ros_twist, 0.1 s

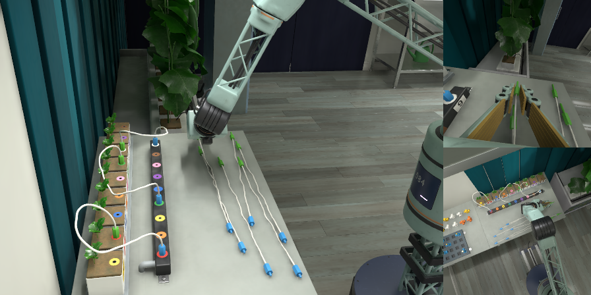R 842 -318 869, 1 -81 -59, -100 -1 -1, 15. Base. Camera 1007 1041 1583, -16 -86 -49, -99 16 4

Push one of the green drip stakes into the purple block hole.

twist: {linear: {x: 0.082, y: 0.015, z: 0.065}, angular: {x: 0.80, y: -0.06, z: -0.51}}
gripper: {position: 0.000}
cmd_vel: {linear: {x: 0.000, y: 0.000}, angular: {z: 0.00}}
